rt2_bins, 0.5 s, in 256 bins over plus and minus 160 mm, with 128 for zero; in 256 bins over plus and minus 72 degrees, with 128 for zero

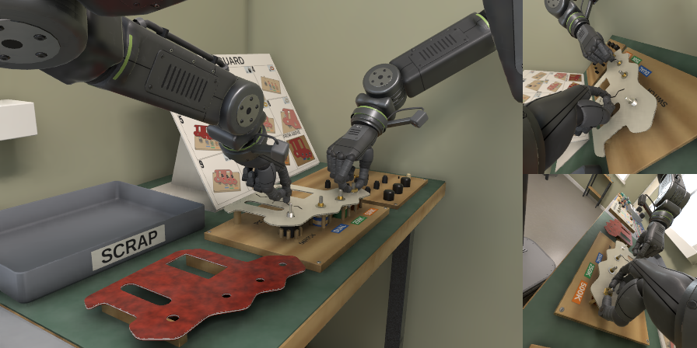R 465 -125 28, -1 5 -100, -15 99 5, 6, tips 15 26 90, 15 53 91, 6 36 60, -8 33 53, -18 33 47. L 474 59 35, 14 0 -99, -38 92 -5, 0, tips 27 -66 80, 24 -92 102, 5 -33 54, -8 -32 50, -19 -32 46. Base. Camera -68 461 273, 78 -57 -26, -59 -81 1

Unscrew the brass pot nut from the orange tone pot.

0 128 129 129 127 128 182 255 129 134 125 129 123 125 128 128 124 128 128 125 129 128 126 128 128 128 128 128 128 254 128 128 128 128 128 128 128 128 128 128 128 128 128 128 128 128 128 128
